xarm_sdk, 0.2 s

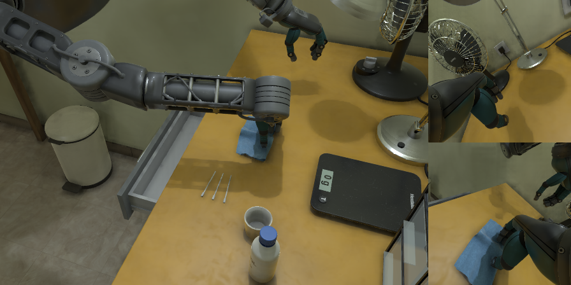R 658 -35 915, 5 1 -100, -27 96 -1, 37, tips 15 21 125, 21 73 125, 4 73 125, -12 74 122. L 665 182 1023, 9 13 -99, -86 -49 -14, 37, tips 15 -20 124, 21 -73 126, 4 -73 126, -12 -73 122. Base. Camera 865 -679 1561, -34 62 -71, 88 48 0
right.set_servo_cartesian([657.8, -35.0, 915.4, -179.7, 2.7, -164.1])
right.set_gripper_position(331)
right.move_thumb(15.1, 20.7, 124.8)
right.move_index(21.0, 73.4, 125.3)
right.move_middle(4.0, 72.8, 125.4)
right.move_ring(-12.3, 74.1, 121.8)
left.set_servo_cartesian([664.6, 181.8, 1023.0, -171.9, 3.8, -59.6])
left.set_gripper_position(331)
left.move_thumb(14.9, -20.4, 124.2)
left.move_index(21.4, -72.7, 125.6)
left.move_middle(4.0, -72.9, 125.7)
left.move_ring(-12.4, -73.4, 121.9)
base.move(0.0, 0.0, 0.0)

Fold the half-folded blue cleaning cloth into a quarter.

right.set_servo_cartesian([657.1, -35.2, 913.4, -179.7, 2.6, -164.2])
right.set_gripper_position(265)
right.move_thumb(15.0, 27.7, 124.8)
right.move_index(21.0, 68.4, 125.3)
right.move_middle(4.0, 67.8, 125.4)
right.move_ring(-12.3, 69.1, 121.8)
left.set_servo_cartesian([664.2, 181.9, 1022.7, -171.9, 3.8, -59.6])
left.set_gripper_position(332)
left.move_thumb(15.0, -20.2, 124.2)
left.move_index(21.3, -72.4, 125.6)
left.move_middle(4.0, -72.8, 125.7)
left.move_ring(-12.4, -73.5, 121.8)
